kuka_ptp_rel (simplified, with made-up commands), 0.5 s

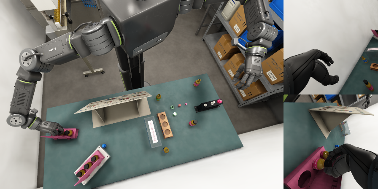R joints 116 126 -137 61 136 -70 -149, 137 -648 87, 36 -20 -91, 48 88 0, 18, tips 13 23 104, 20 54 106, 6 53 104, -8 35 49, -18 34 45. L joints 93 77 -94 120 105 -26 -14, 493 186 367, 25 -37 -89, -61 66 -44, 37, tips 13 -15 104, 20 -64 105, 5 -65 105, -8 -33 55, -18 -33 50. Torso joints 927. Base. Camera 476 -282 853, -32 20 -93, 56 83 -1

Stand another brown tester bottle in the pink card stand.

R: PTP_REL {A1 2.37, A2 0.89, A3 0.42, A4 -0.87, A5 -2.75, A6 -1.16, A7 0.55}
R: GRIP(16.2)
R: SET_thumb({thumb_x -1.1, thumb_y -5.9, thumb_z 1.1})
R: SET_index({index_x 1.2, index_y 3.8, index_z 1.0})
R: SET_middle({middle_x 0.1, middle_y 2.2, middle_z 0.6})
L: PTP_REL {A1 0.02, A2 -0.02, A3 -0.01, A4 0.01, A5 -0.07, A6 0.00, A7 0.09}
L: GRIP(37.9)
